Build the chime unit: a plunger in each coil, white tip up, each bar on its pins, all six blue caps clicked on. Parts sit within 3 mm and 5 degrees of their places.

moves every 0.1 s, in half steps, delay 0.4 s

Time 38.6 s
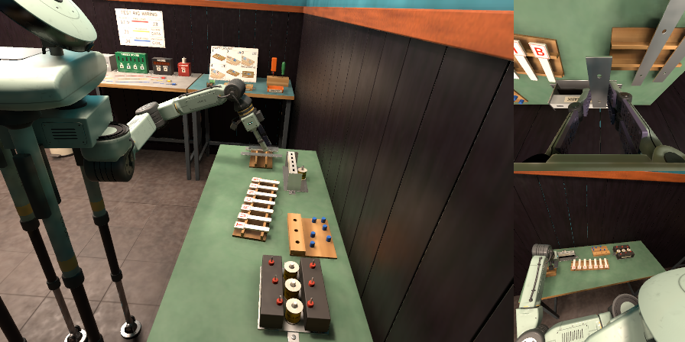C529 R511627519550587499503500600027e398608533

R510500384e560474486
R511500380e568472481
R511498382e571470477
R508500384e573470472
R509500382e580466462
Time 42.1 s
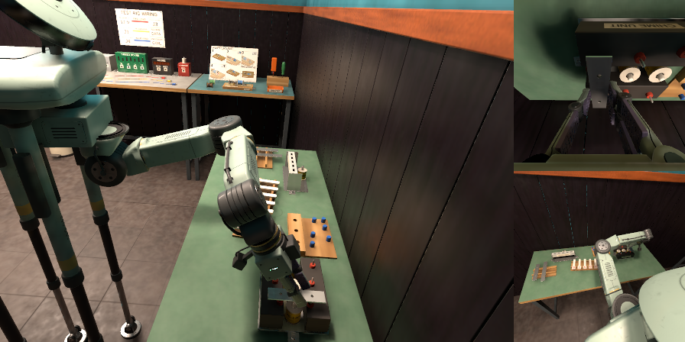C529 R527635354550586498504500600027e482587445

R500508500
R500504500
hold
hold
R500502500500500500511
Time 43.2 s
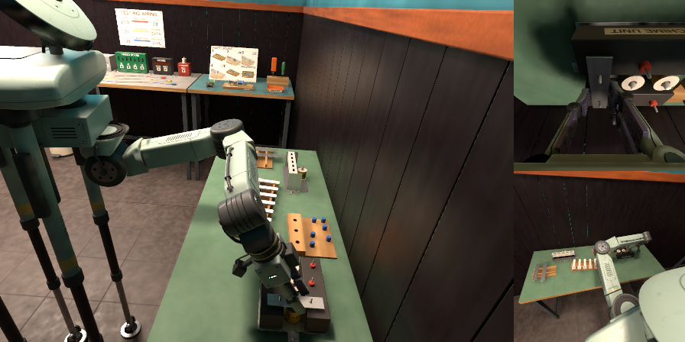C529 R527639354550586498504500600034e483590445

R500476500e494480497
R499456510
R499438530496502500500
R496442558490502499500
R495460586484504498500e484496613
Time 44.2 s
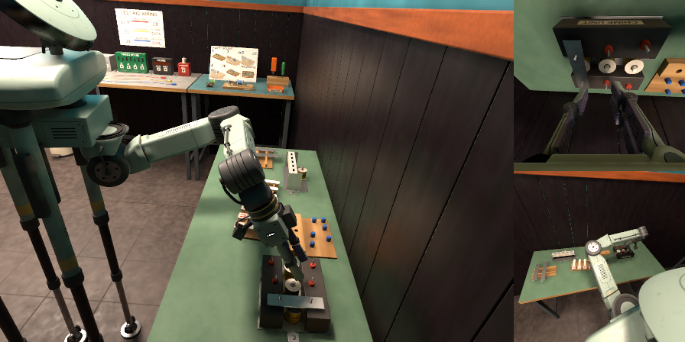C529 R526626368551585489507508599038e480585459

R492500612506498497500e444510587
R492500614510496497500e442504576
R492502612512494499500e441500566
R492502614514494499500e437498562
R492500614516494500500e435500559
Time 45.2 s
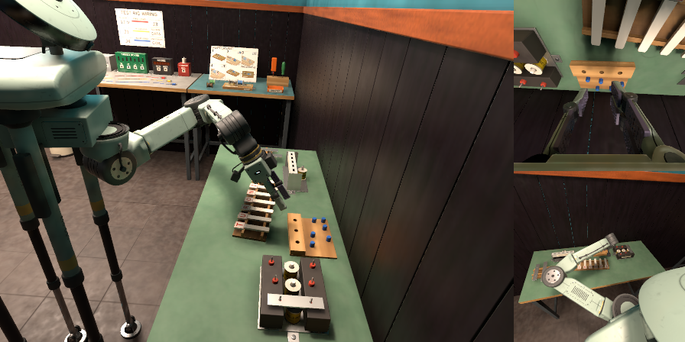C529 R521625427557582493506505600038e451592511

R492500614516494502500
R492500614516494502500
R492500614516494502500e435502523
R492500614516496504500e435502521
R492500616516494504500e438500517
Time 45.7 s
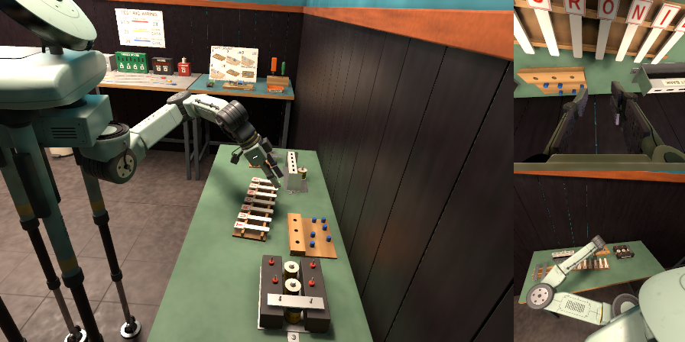C529 R518625457557582506502491600038e432593523

R492500612514494503500e444504514
R490500612514494503500e449504511
R490500614512496503500e449506509
R490500612510496505500e455506507
R492500614504498504500e457514507
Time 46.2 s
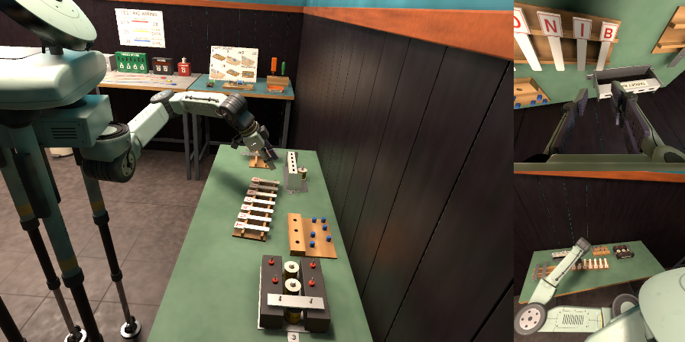C529 R516625487554582519498478598038e415594529

R492500610493502505500e461524508
R490502610483504504500e467532507
R490502612475506503500e471540507
R493512606472506501500e485544506
R494526598472506499500e498544504
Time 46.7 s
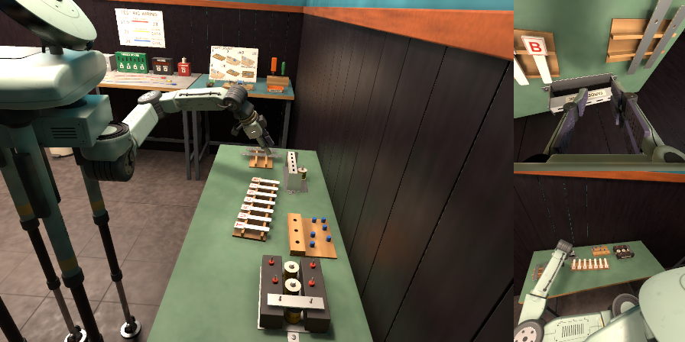C529 R513625516550582526496472596038e402597532

R495544582476506497500e500548504
R496556556486504499500
R497552526494502499500
R499544508
R502522500
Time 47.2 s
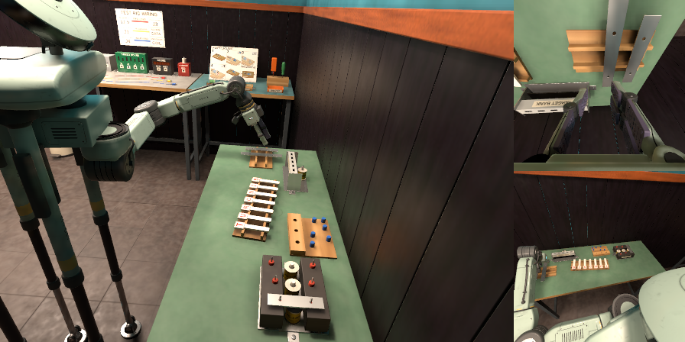C529 R511629544550587503502495600038e397607533

R500508498
hold
hold
hold
R500514500
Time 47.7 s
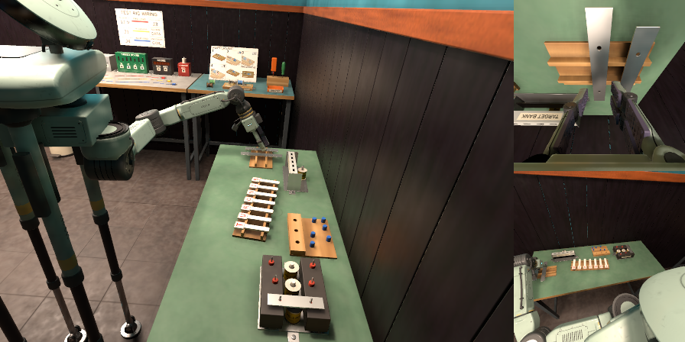C529 R511640549550587498504500600038e396616534

R498530500
R498540500e492520499
R500538500e492516499
R500524500
R500512500
hold
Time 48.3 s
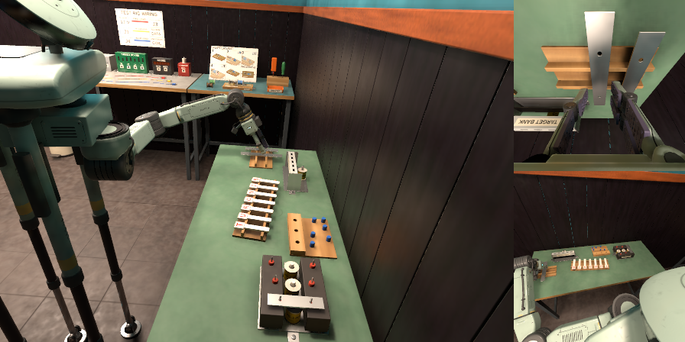C529 R510644549550587498504500600038e396618533

hold
R500500500500500500462
hold
hold
hold
hold
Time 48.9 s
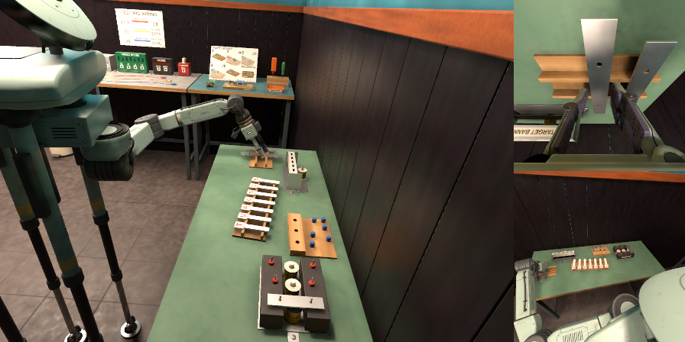C529 R510648549550587498504500600038e394620533

hold
hold
hold
R500482498
R500460496
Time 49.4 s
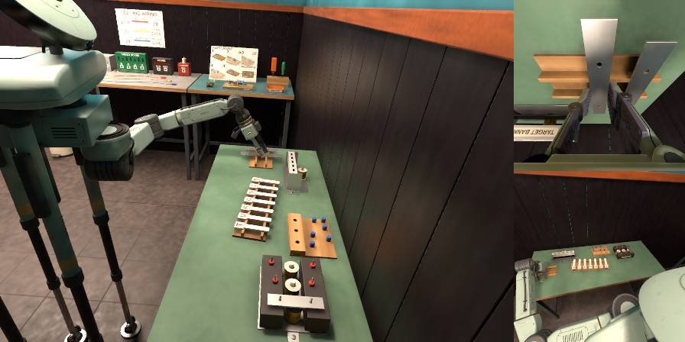C529 R510648549550587498504500600027e394620533

R501430488
R503414474e510448501
R506418448e508448499
R508440424e506462499
R511466401e508480499
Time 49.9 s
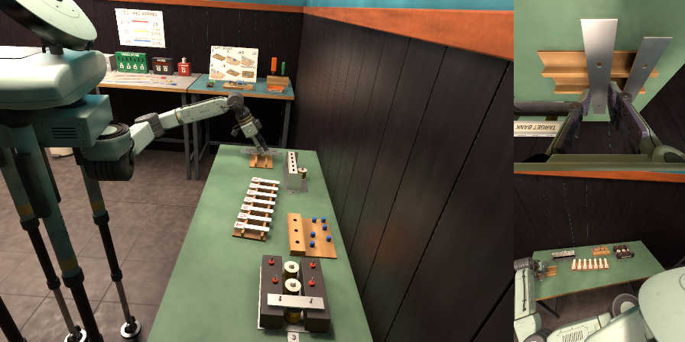C529 R510644549550587498504500600027e395618533

R512482391e512482499
R510498386e518486498
R513500383e522488498
R511500382e528486497
R511500382e539480494
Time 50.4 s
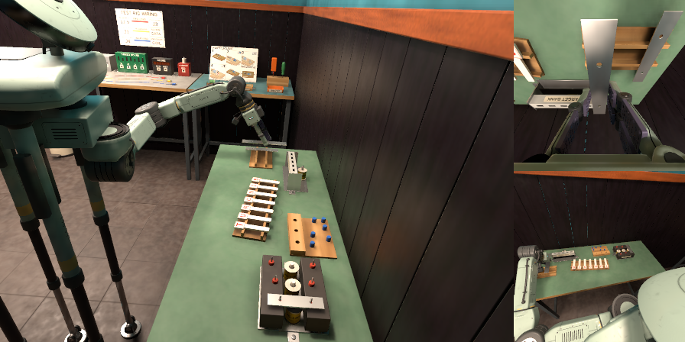C529 R512627533550587499503500600027e397607533

R511500382e543478493
R513500383e553478490
R513500383e562474484
R513500383e566472481
R511500382e567468477
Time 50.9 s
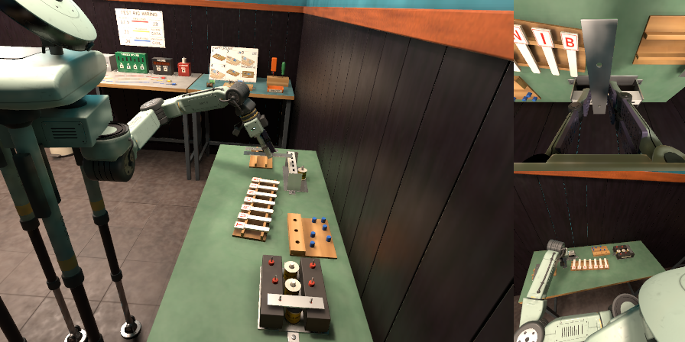C529 R515627503550586499503500600027e404603533

R511500382e573472472
R510500384e576472466
R510500384e579468458
R511500382e582468450
R512498385e583470442
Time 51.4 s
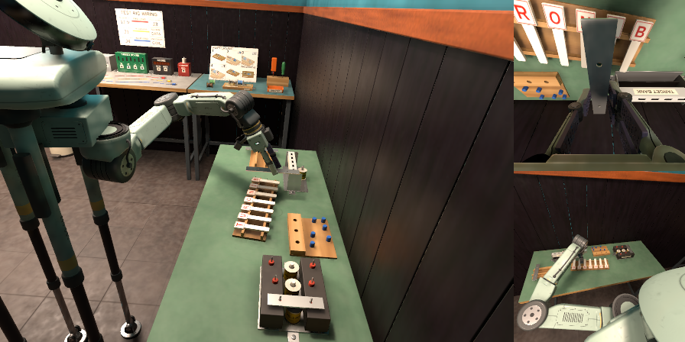C529 R519627472550587499503500600027e420596528

R513498383e583472434
R512500385e578472430
R511500382e577476424
R510500384e571480419
R511500382e578504414
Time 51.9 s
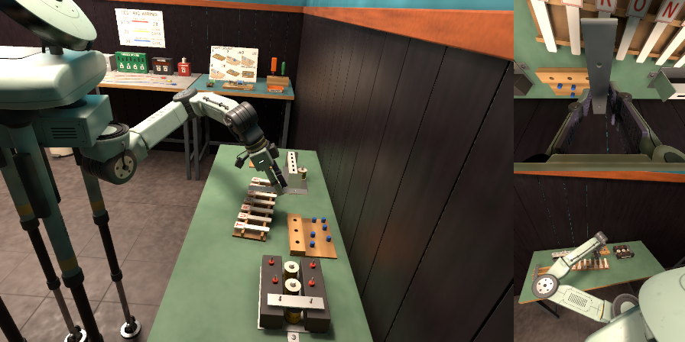C529 R522627441550587499503500600027e442587516

R511500382e578518408
R510502384e567512405
R510504386e555502401
R508510402e539498414
R508518422e530502431
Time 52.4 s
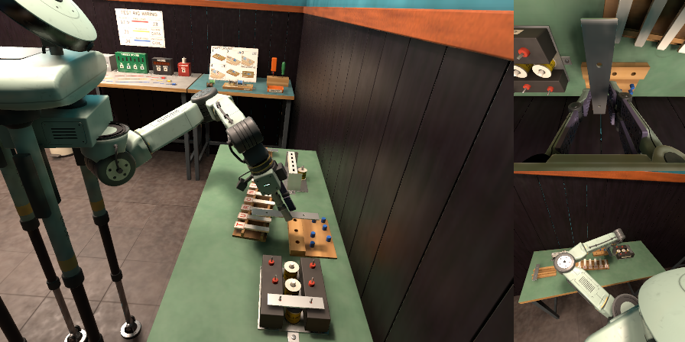C529 R525627411550587498503500600027e462583496

R505524454e516506463
R502524484
R500516500
hold
hold
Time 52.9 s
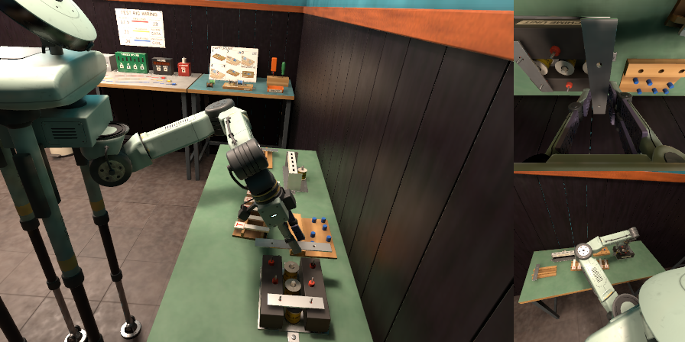C529 R528629384550587499503500600027e476584472

hold
hold
hold
R500498502
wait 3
R500510500
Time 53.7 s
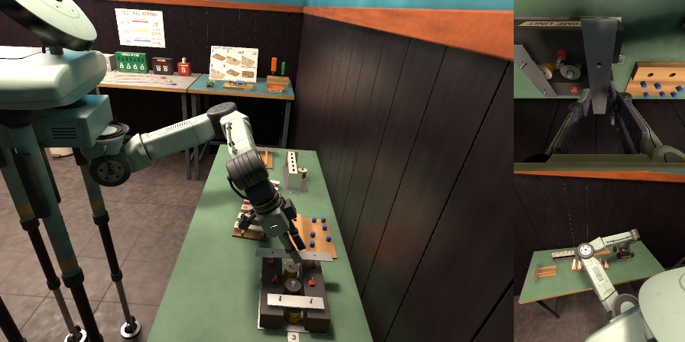C529 R528632382550586498504500600027e477585471

R500518500
R500522500
R500518500
R500518500
R500518500
R500514500
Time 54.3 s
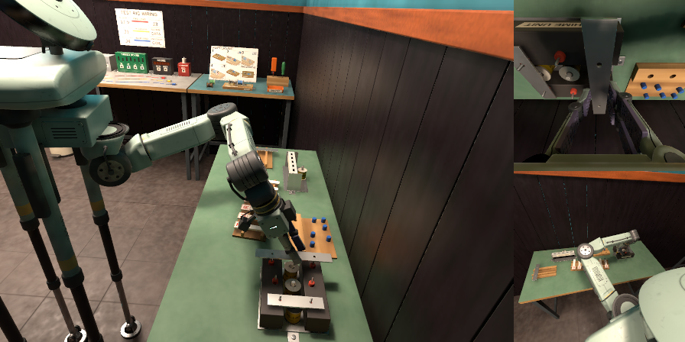C529 R528634382550586498504500600027e477586471

R500510500
hold
hold
hold
hold
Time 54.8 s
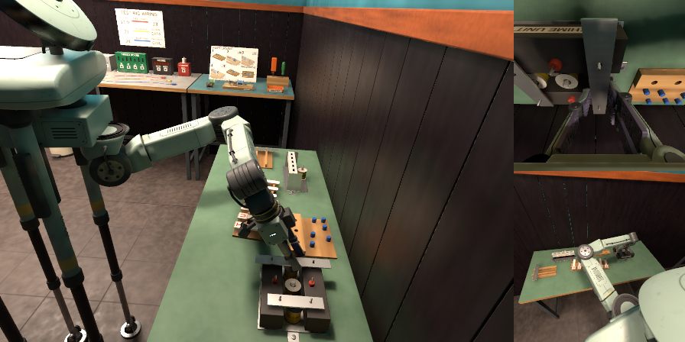C529 R528639382550586498504500600027e478589471

R500502500500500500511
hold
hold
R500500500
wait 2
R500490500
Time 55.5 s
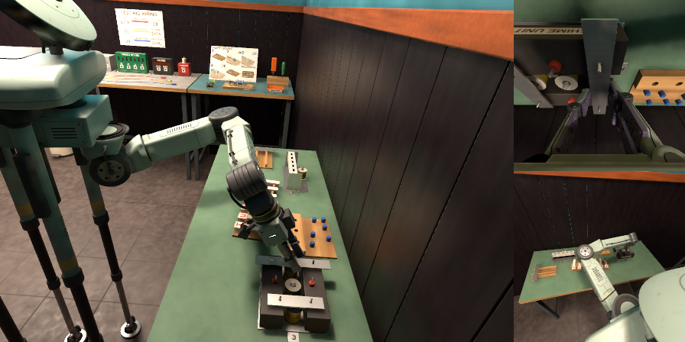C529 R528639382550586498504500600033e478589471

R500472500
R499452514e489476513
R496438536496502500500e476470538
R495442566492502497500
R494462594488504495500
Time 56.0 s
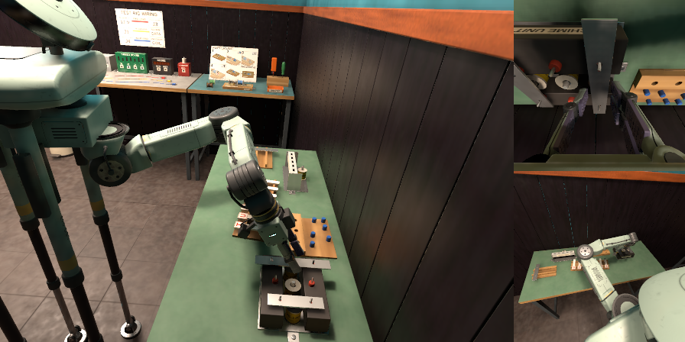C529 R528638382550586498504500600038e478589471

R492484610488504495500e441522616
R491494620493502493500e431526615
R489498620497500492500e424524605
R491502618503498494500e424520590
R491502618508496497500e428512571
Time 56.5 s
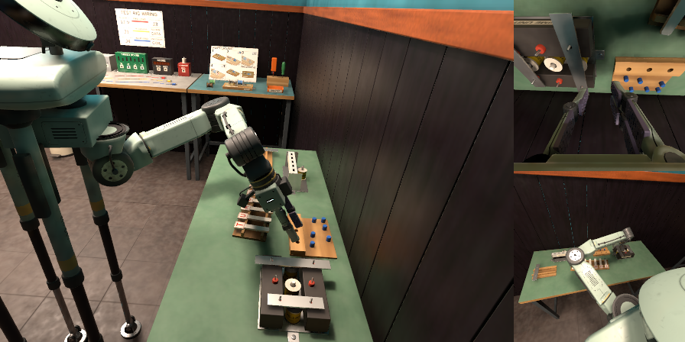C529 R527626398553585492506506600038e471586485

R491500620512496497500e427506561
R489500620516494500500e428502555
R489500620516494500500e429502547
R490502616516494502500e429502543
R491500620516494502503e428502539
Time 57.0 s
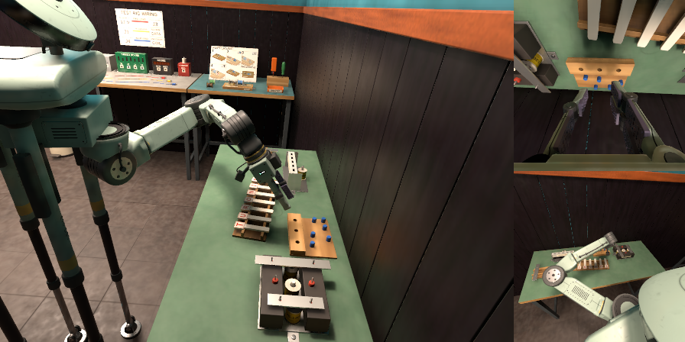C529 R524625429557582493505505600038e451591511

R491500620516494502500e430500531
R489500618516494502500e433502527
R489500618516496504500e435504523
R489500620516496504500e438506519
R491500620516494504500e442504516
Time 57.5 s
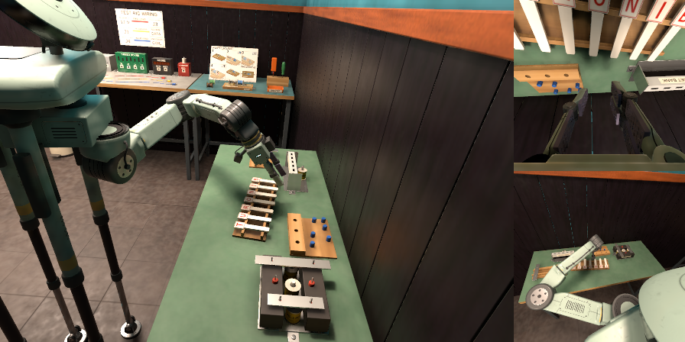C529 R521625460557582507501491600040e432592523

R490500616516494504500e446502512
R490500616516494504500e449502511
R489500618514494503500e453502507
R489500620512494505500e457500505
R489500620512496505500e459504506
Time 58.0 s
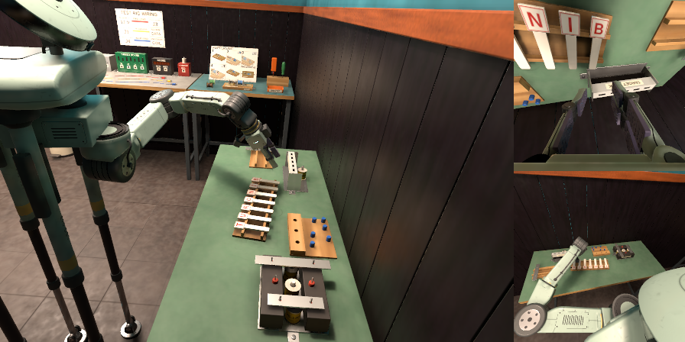C529 R518625491554582521497477597041e414594530

R490500616506498505500e463512506
R490500616494500503500e467524507
R490500614481504504500e477528506
R490502616472508503500e487536507
R490510610468508501500e501540506
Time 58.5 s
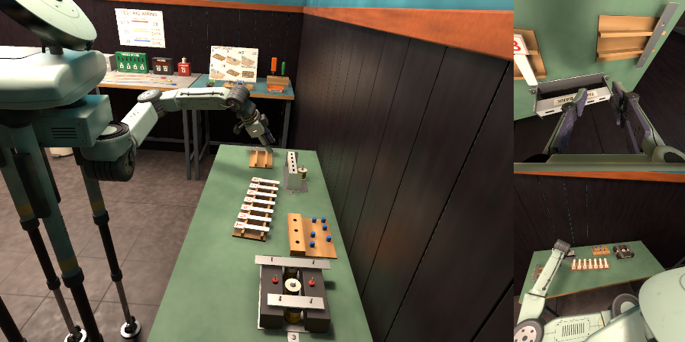C529 R515625522550581531495467594041e402595532

R491524608466508498500e510544503
R495542586472508497500
R496556558482504498500
R499554532492502499500
R499542512
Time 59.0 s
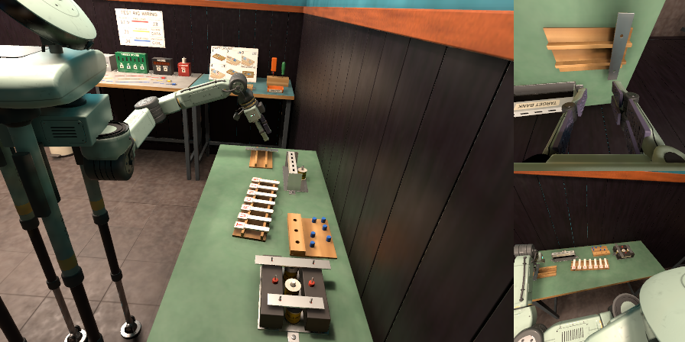C529 R512627552549587510500488599041e398603533

R500526502
hold
R500502500
hold
hold
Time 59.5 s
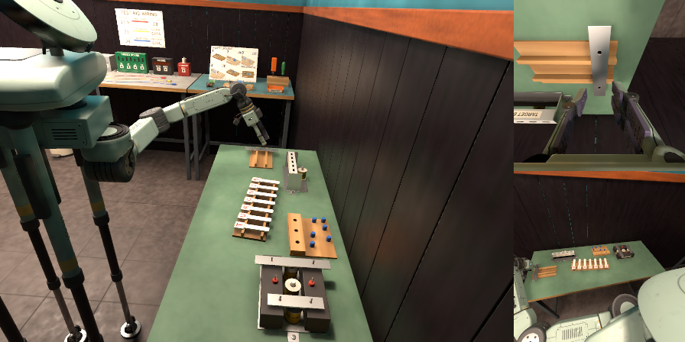C529 R511639563550587498504501600041e400613533

R500516500
R500532500e492512499
R500540502e490518499
R500534500e492516499
R500528500
R500512500
hold
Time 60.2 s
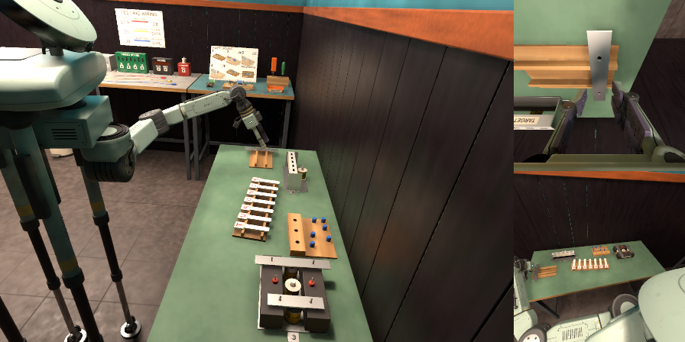C529 R511643563550587498504500600041e399615533

hold
R500500500500500500460
hold
hold
hold
